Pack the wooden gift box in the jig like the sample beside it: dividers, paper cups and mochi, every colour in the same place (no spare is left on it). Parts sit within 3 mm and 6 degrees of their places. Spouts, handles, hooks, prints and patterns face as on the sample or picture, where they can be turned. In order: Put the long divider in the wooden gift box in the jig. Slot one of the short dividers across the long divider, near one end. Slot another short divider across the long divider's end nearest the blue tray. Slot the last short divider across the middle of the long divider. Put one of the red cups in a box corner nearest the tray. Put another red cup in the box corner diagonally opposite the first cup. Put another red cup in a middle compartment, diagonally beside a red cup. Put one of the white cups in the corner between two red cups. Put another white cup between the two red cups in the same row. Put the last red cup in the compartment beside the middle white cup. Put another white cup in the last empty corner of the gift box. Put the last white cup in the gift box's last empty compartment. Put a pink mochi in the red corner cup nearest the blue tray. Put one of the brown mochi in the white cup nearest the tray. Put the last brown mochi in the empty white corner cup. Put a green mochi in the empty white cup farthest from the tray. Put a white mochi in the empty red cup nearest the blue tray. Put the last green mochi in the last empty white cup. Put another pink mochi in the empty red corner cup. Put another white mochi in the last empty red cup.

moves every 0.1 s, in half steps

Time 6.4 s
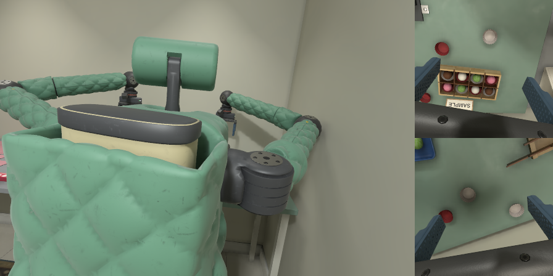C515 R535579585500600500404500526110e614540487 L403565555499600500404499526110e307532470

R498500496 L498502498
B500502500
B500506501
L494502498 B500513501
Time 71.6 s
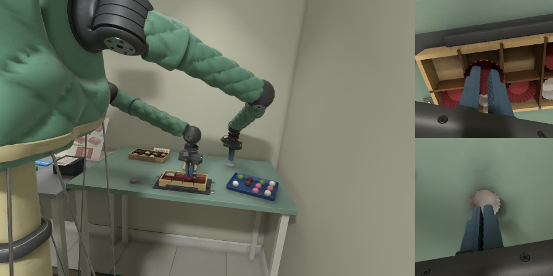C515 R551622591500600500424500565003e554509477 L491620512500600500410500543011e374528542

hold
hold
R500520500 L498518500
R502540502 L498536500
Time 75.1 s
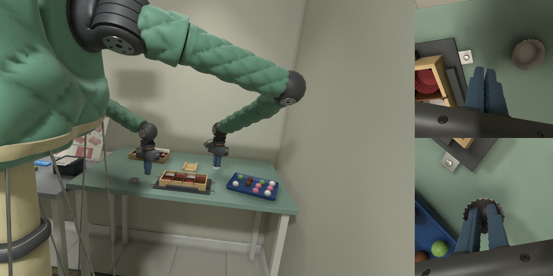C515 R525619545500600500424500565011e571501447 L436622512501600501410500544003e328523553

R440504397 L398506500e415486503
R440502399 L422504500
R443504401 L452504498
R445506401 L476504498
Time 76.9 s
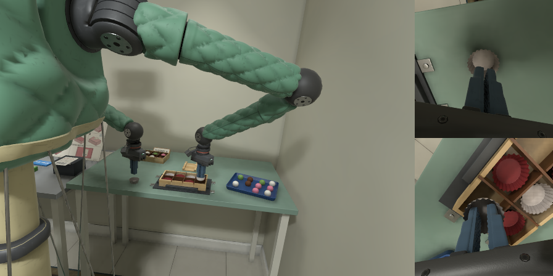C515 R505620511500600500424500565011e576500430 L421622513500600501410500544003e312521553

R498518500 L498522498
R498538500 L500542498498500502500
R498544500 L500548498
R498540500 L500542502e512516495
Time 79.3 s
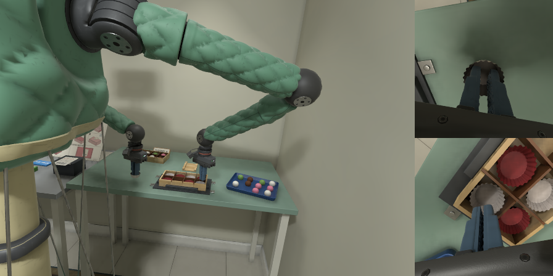C515 R509621511501600500424501565003e576500430 L424623513500600500410501544011e314523553

R589482513e510472475 L577456496
R599498514500500500500e508478477 L598486498
R607504514 L610504499
R603504516 L610506499
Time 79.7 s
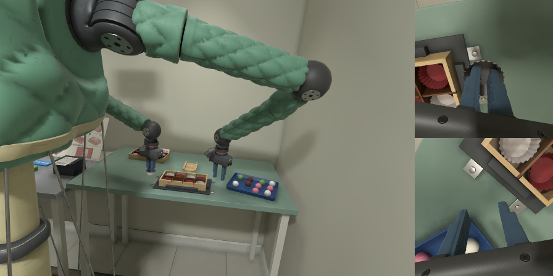C515 R531621515500600500424500565039e578494423 L445620513500600499410500544011e331522554

R601502514 L608506498e608516484
R599500514 L606502498e608508482
R603502514 L604502498e606508478
R601502514 L596502497e596510475
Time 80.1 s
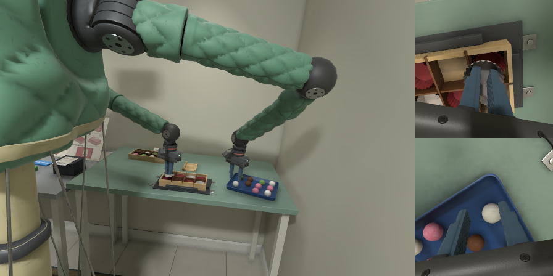C515 R549621518500600500424500565039e579492419 L465620513500600499410500543011e351525550

R603502514 L576502498
R599502516 L546502498
R597502516e497504518 L520502500
R589502513e496506522
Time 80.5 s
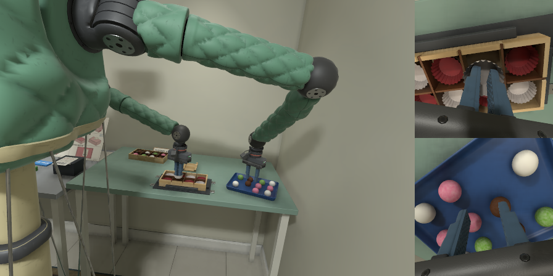C515 R574622521500600500424500565039e579491419 L477621513500600499410500544011e361526547

R567500509e496508520
R544502505e497510518
R520500502e497508516
R504500498e497508514
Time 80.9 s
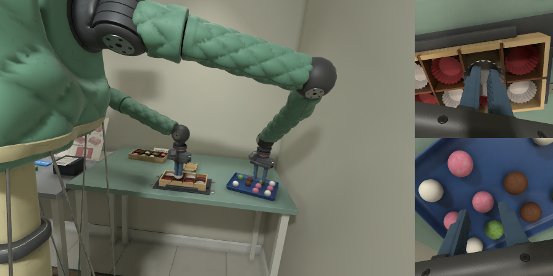C515 R582622523500600500424500565039e579492420 L477621513500600499410500544011e361526547

Re497508514
hold
hold
R498518498 L498520498502500500500
R500534498 L498536500
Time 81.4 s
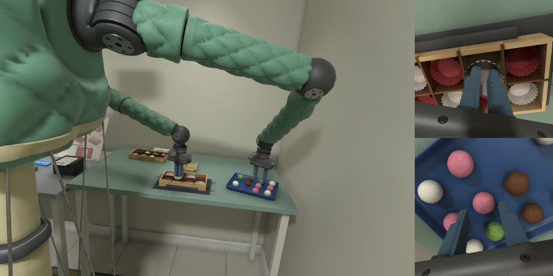C515 R582625522500600500424500565039e578492421 L477623513500600500410500544011e362527546

R500540498 L498542500
R498534498 L498536500
R496524498 L496528498
R496512498 L496516498
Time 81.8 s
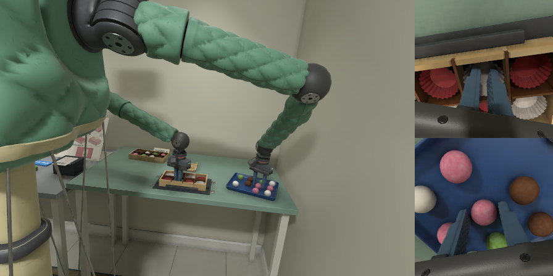C515 R582631523500600500424500565039e577496423 L477630513500600500410500544011e362531544

R498504498 L498506498
R498502498 Le516496499
Re497504518
R498500500500500500497 L498502500500500500497
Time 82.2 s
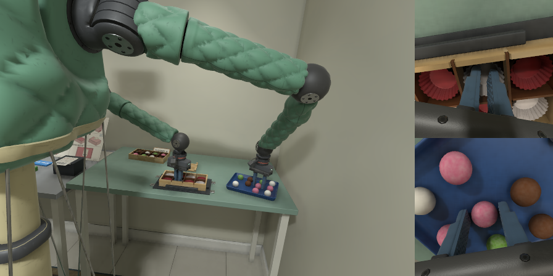C515 R582631522500600500424500565039e577496424 L477630513500600500410500544011e363531544

hold
hold
R498498496500500500497 L496500498500500500497
hold
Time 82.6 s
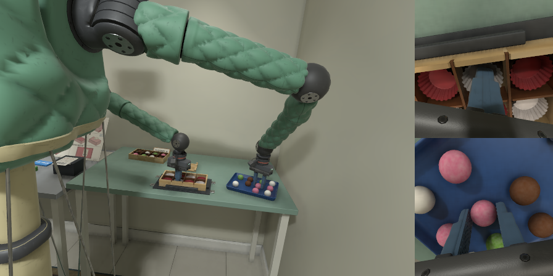C515 R582631523500600500424500565033e577495424 L477630513500600500410500544000e363531544

R498500498500500500497 L498500498500500500506
hold
hold
L498500500
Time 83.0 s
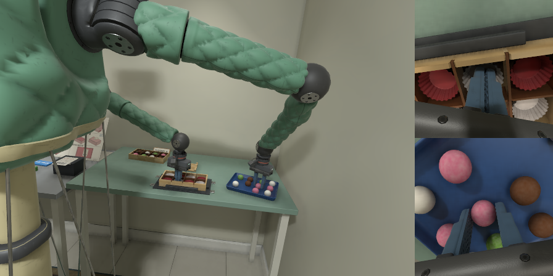C515 R582631523500600500424500565031e577496424 L477630513500600500410500544002e363531544

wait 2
R496498498500500500497
R496498498500500500496
R498498498500500500509
R498500498500500500497
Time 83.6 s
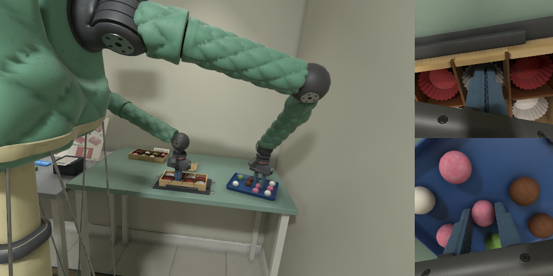C515 R582631522500600500424500565029e577495424 L477630513500600500410500544002e363531544

R498500498500500500496
R498500498500500500509
hold
R498498500500500498509
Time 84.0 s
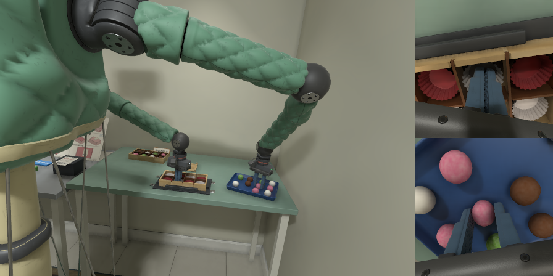C515 R582631522500600500424500565028e577496424 L477630513500600500410500544002e363531544

hold
R496500498
hold
hold
